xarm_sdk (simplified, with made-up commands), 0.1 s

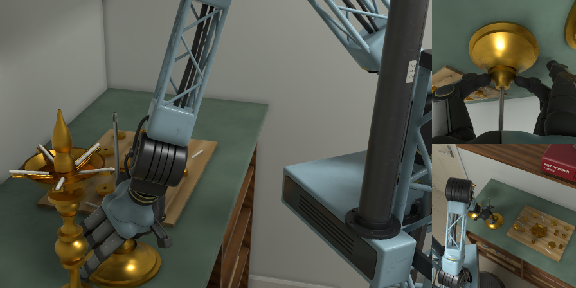R 292 530 61, 48 14 -87, -28 96 0, 45, tips 0 -37 160, 30 95 176, 0 31 161, -30 95 176. Base. Camera -689 796 756, 81 -39 -43, -42 -91 3
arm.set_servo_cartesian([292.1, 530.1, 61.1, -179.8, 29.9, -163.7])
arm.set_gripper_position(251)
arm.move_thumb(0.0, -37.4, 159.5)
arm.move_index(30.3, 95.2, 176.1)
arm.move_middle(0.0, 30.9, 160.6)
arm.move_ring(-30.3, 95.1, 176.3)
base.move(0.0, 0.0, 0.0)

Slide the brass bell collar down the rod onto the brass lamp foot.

arm.set_servo_cartesian([291.8, 530.2, 59.7, -180.2, 29.9, -163.9])
arm.set_gripper_position(246)
arm.move_thumb(0.0, -37.9, 160.6)
arm.move_index(30.3, 95.3, 175.8)
arm.move_middle(0.0, 31.3, 161.1)
arm.move_ring(-30.3, 95.3, 176.2)
base.move(0.2, 0.0, 0.0)
